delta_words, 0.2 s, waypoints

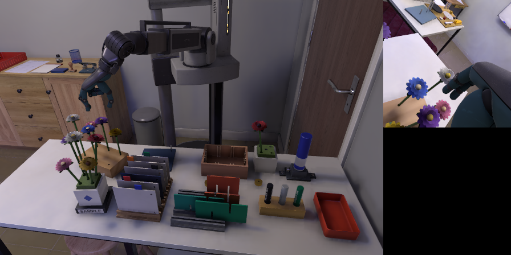R -347 406 807, 1 100 0, -99 1 -13, 58, tips 15 11 122, 24 84 123, 6 84 122, -8 31 78, -18 32 70. Base. Camera 653, -2 53 84, 100 4 0

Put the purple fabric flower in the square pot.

R left 10 away 2 cw 1 tipleft 1 close 1t500500500i500500500m500499500r500500499l500500501 B499500500
